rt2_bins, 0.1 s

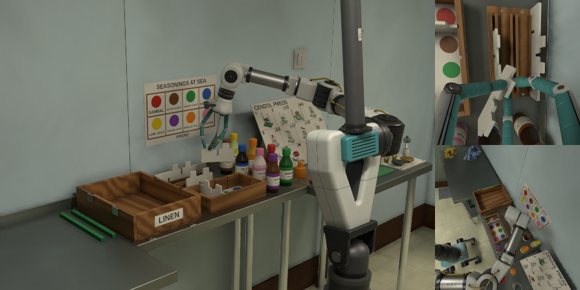R 714 -52 980, 24 16 -96, 87 -47 14, 10, tips 0 -6 199, 11 7 201, -12 7 200. Base. Camera -880 1229 1555, 74 -61 -27, -64 -77 1

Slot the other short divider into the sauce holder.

0 122 127 128 128 128 114 255 128 128 128 128 128 128 128 128 128 128 128 128
